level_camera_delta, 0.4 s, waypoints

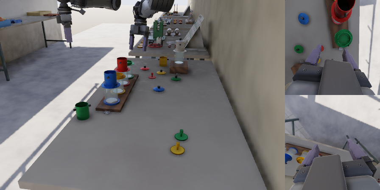R -393 228 1248, 0 100 0, -36 0 93, 94. L -27 290 1279, -11 97 -22, -89 0 46, 72. Base. Camera 469, 0 41 91, 100 0 0

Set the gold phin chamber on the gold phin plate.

R500500500 L580537625511534491500 B500500500
